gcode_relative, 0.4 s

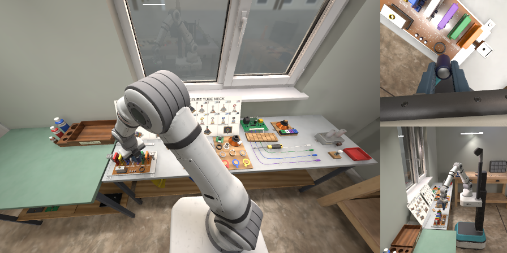R 378 416 145, 3 4 -100, 71 -71 0, 23. Base. Camera 4 146 771, 69 -4 -72, -5 -100 0

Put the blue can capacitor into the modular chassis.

G91 G1 X-5.1 Y6.8 Z-62.8 A-1.2 B1.1 C0.9 S0.1
